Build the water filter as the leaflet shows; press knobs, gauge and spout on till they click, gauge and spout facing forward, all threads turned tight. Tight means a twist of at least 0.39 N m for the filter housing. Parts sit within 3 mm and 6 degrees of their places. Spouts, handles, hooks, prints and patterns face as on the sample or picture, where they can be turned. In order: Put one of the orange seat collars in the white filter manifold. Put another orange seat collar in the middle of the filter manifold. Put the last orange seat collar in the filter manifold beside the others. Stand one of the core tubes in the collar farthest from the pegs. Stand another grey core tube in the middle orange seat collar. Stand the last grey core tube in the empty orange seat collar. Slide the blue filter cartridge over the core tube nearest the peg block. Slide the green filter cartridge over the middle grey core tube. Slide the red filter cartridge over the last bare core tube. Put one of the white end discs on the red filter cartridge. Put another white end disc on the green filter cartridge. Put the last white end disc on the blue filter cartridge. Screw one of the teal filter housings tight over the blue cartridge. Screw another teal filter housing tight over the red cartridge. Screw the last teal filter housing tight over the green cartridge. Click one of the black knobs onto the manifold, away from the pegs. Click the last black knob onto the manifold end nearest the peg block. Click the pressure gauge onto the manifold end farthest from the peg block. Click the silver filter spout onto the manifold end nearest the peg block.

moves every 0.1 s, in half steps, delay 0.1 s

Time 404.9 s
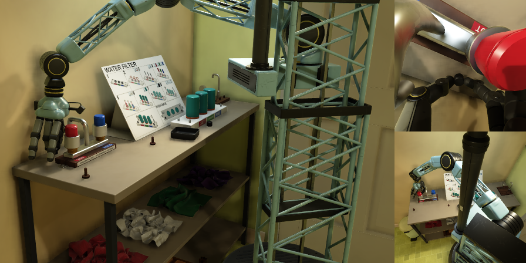C518 R384626595493600496492496400019t500475676i530599675m500517678r470598675e476495641

R506420483509496507500
R517402490506498503500
R533392508500502498500
R552396534494506495500
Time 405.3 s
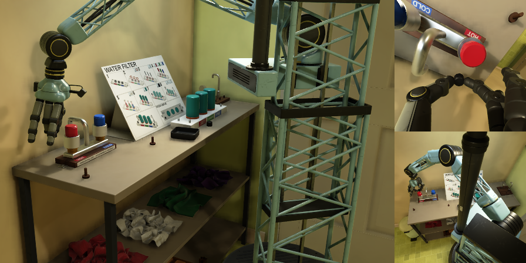C518 R387608592490599501494500400019t500475676i530599675m500517678r470596676e481481637

R568410554493510493500
R583436570493514493500
R592458577494518495500
R597478582494522495500
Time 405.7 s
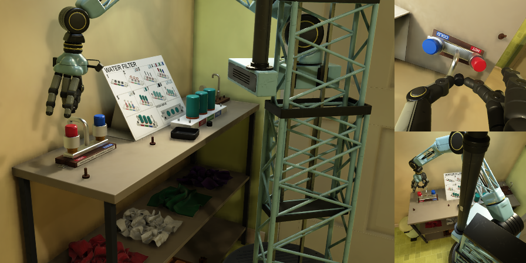C518 R402592604492600497485496401019t500475676i530599675m500517678r470596676e492460648

R599492584496526496500
R597504586498530496500
R595510583500532498500
R595514581500534498500e553448512
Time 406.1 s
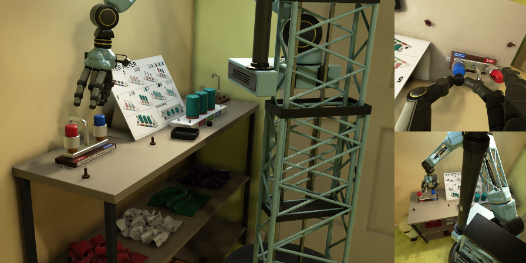C518 R422590621492600496466494406019t500475676i530599675m500517678r470596676e506445657

R595516581500534498500e551454510
R593520581500534498500e547462511
R593522583500536498500e541468511
R593524583500534498500e537472510
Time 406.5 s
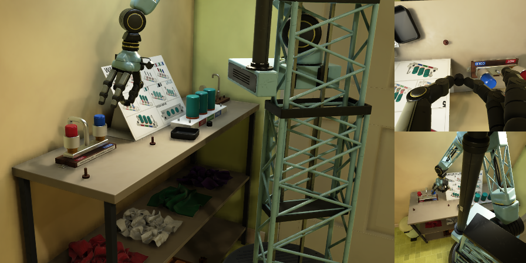C518 R443594638492600498443493418019t500475676i530599675m500517678r470596676e517435660

R591526581500534498500
R591528581500532500500
R591528581500530500500
R591532581500528498500
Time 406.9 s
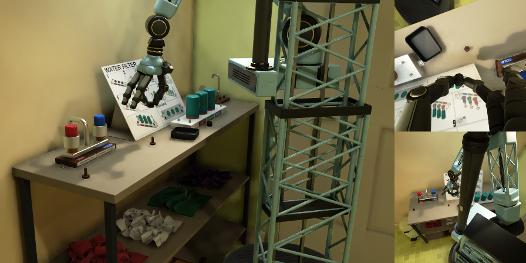C518 R463600655491600499425493434019t500475676i530599675m500517678r470596676e524429662

R589536583502526498500
R585540582502522498500
R582542578500520498500
R574544571500516498500
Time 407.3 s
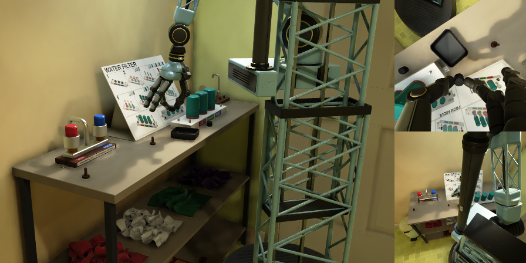C518 R480606670491600501415493448019t500475676i530599675m500517678r470596676e527429668

R565544562500510500500
R551536546502506500500
R536528534502506500500
R522518521
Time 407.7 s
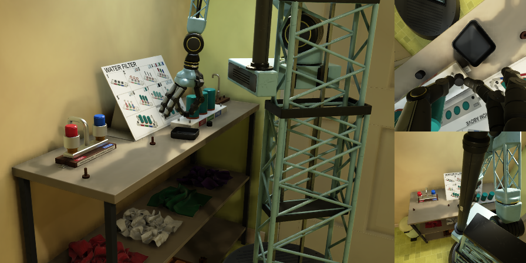C518 R495616684492600502410493456019t500475676i530599675m500517678r470596676e524433676

R515512514
R507506509
R504502504
hold
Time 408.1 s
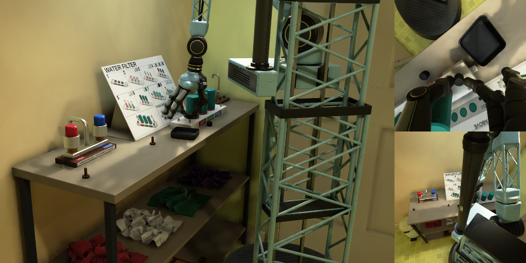C518 R497618687492600502410493457019t500475676i530599675m500517678r470596676e522435678

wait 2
R500502500
R500508500502502500500
R500510500
R500510498
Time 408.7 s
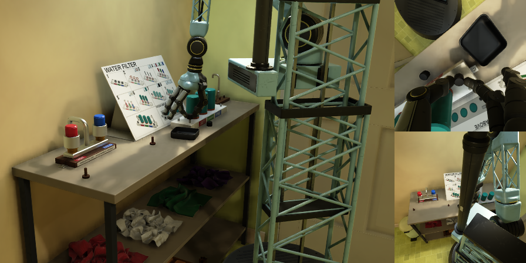C518 R498619687492600502410494457019t500475676i530599675m500517678r470596676e521436677

R500510500
R502512500
R500512500
R500512500
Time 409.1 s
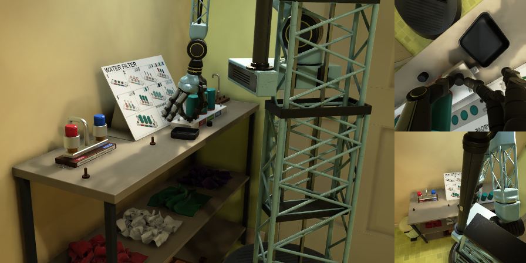C518 R498621687492600503410494458019t500475676i530599675m500518678r470596676e518438676

R502510502
R502510502
R500510502
hold
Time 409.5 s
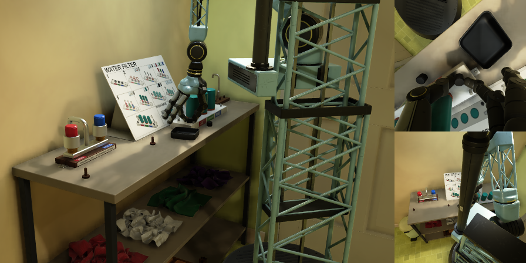C518 R498623687492600503410494458019t500476675i530599675m500518678r470596676e516439676

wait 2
R500504502t500508497m500487495r500499500
R500502502t500503499m500495499
R500502502t500499500m500500501r500501500
R500500502m500501500r500501500
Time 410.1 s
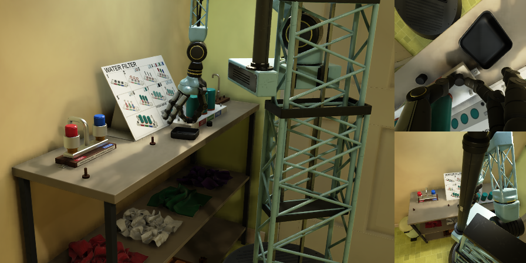C518 R498623687492600503410494458021t500475675i530599675m500519678r470595676e516439676

Rt500499500
Rt500499500m500500499
Rt500497500m500502499
Rt500492500i500508495m500509500r500509495
Rt500491500i500514491m500512500r500516491
R502500500t500494500i500519487m500508500r500520487
